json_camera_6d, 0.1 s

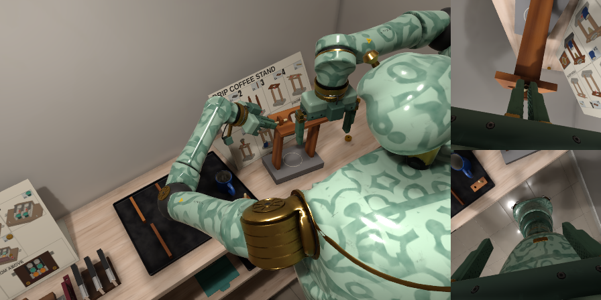R 235 -41 830, 9 69 72, 96 -24 11, 110. L 145 -82 1091, 81 15 57, -36 -65 67, 8. Base. Camera 1824, -9 -69 -72
{"right": {"position": [0.235, -0.041, 0.830], "rotation": [-0.246, -0.686, 0.685, 0.965, -0.240, 0.107], "gripper": 0.110}, "left": {"position": [0.145, -0.082, 1.091], "rotation": [-0.472, 0.746, 0.470, -0.358, -0.649, 0.671], "gripper": 0.008}, "base": [0.000, 0.000, 0.000]}

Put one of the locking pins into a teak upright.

{"right": {"position": [0.235, -0.041, 0.830], "rotation": [-0.246, -0.686, 0.685, 0.965, -0.240, 0.107], "gripper": 0.110}, "left": {"position": [0.148, -0.083, 1.092], "rotation": [-0.473, 0.746, 0.469, -0.358, -0.649, 0.671], "gripper": 0.000}, "base": [0.000, 0.000, 0.000]}
